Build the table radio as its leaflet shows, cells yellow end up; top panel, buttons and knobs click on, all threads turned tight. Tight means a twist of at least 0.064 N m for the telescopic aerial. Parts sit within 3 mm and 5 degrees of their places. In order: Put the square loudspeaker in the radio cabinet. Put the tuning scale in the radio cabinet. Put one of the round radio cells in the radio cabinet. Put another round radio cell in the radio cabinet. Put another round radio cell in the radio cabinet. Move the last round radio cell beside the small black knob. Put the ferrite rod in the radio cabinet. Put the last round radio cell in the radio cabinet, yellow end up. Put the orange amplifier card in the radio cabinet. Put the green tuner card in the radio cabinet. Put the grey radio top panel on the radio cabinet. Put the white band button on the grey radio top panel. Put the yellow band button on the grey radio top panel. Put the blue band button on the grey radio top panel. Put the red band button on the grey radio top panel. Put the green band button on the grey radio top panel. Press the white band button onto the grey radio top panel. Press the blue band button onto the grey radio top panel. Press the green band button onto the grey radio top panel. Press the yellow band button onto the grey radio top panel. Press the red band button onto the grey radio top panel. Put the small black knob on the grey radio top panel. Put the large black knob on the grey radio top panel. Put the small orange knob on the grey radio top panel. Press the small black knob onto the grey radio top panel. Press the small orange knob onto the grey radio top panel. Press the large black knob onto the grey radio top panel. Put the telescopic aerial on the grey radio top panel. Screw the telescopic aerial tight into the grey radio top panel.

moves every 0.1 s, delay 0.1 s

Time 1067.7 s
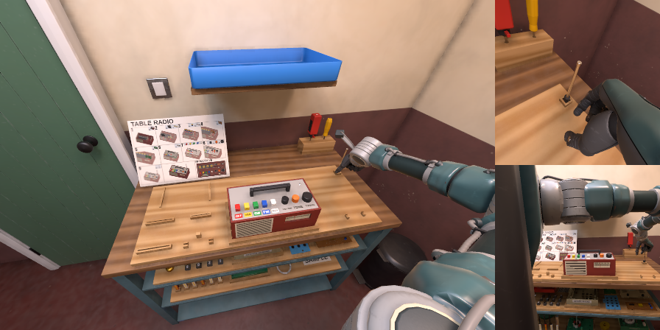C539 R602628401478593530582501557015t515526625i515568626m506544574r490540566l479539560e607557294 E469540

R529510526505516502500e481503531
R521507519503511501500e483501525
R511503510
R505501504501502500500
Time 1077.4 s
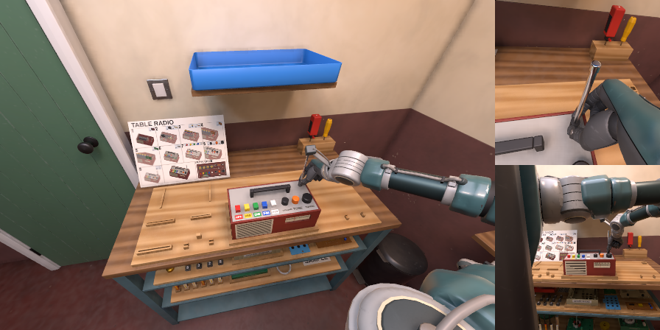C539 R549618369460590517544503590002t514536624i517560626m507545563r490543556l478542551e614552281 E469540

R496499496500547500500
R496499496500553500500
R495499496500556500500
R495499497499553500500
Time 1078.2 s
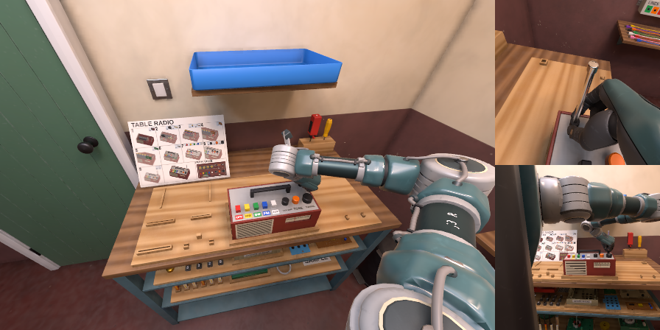C540 R549617369500589545600503494002t514536624i517560626m507545563r490543556l478542551e594561311 E469540

R499498498499501500500
R499498498
hold
R500498498499499499500t504515495i502484494
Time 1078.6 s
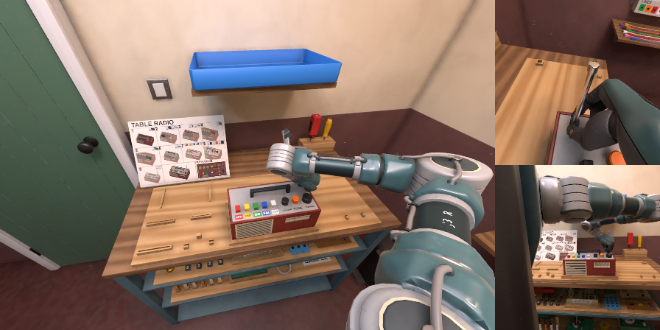C539 R549618369500590544600503493002t515535624i517560626m507545563r490543556l478542551e593561312 E469540

R501498497498498497500t500501500i500498500
R503498497497492497500t500499500i500501500
R503499498498482498500t500499500i500502500
R504499498499469499500t500499499i500502499
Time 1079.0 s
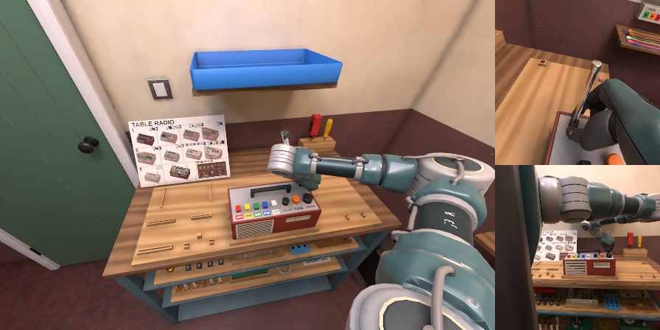C540 R550617369497591542600500506006t515533625i517561626m507545563r490543556l478542551e596561309 E469540

R505500499500458500500t500499499i500502499
R505500500500450500500t499494500i499505500m500499504r500499502l500499502
R504500500500447500500t499494500i498504500m500498507r500499504l500499503e535486443
R502499501500448500500m500498508r500497505l501497504e526488448
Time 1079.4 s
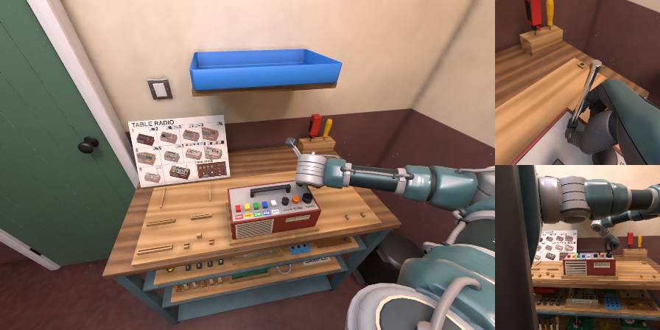C539 R550618369473591531576501566012t515528624i516566625m507544567r490542558l478541553e609555291 E469540

R501500501500450501500t500499500m500500503r500498506l501499505
R501500502500455501500t500501500m500500502r500500504l500500503e509481474
R501499502501464501500m500500502r500501503l500500503e503478488
R500498502501473501500r500500502e499479498
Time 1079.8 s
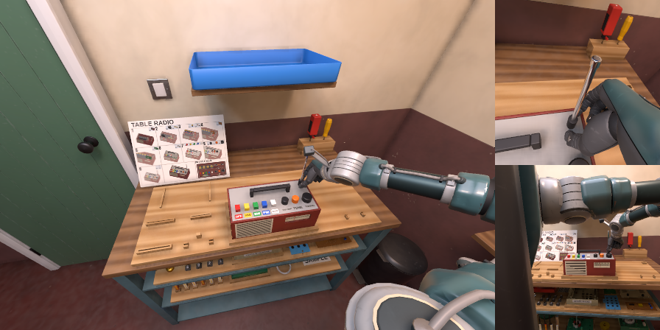C539 R550618369459591507523502597013t515527624i515567625m507543571r490541564l478540557e614548280 E469540

R500498501501478501500m499500502r500500502e497483503
R499499501501479501500m499500502l501500501
R500499502501478500500m500501502r500500501
R499499502500477500500l500500501
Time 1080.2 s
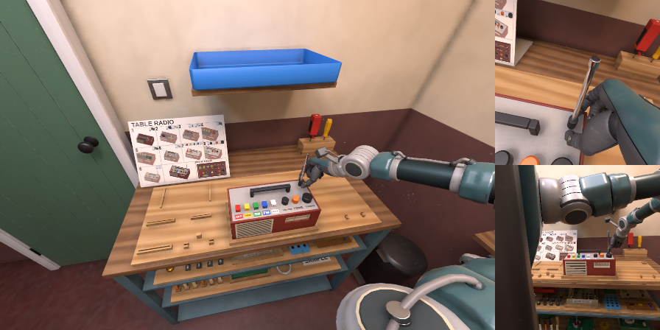C539 R550618370458591495491501600013t515527624i515567625m506543574r490541566l479539559e613544282 E469540

R498500500500477500500
R497499500500476500500
R497500500500475500500
R497500501500466500500
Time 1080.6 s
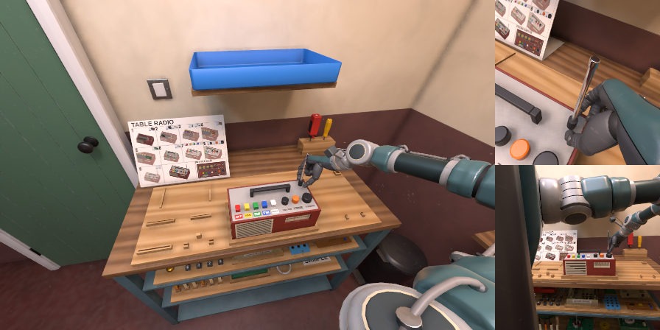C539 R550618370462590481459502591013t515527624i515567625m507544574r490541566l478539560e611550286 E469540

R497499501501455501500
R496499502501449501500
R495499501501447500500
R495499500500451500500
